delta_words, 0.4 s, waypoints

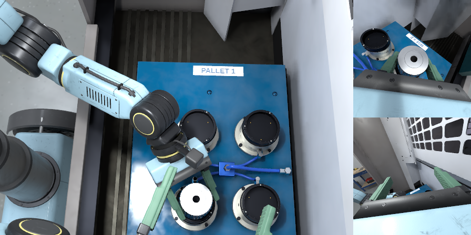R 48 481 67, 37 7 93, 93 5 -37, 110. L 40 826 102, 38 61 -69, -87 0 -49, 67. Camera 928, 0 95 32, 100 0 0

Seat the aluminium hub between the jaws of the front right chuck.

R right 0 L down 7 close 10
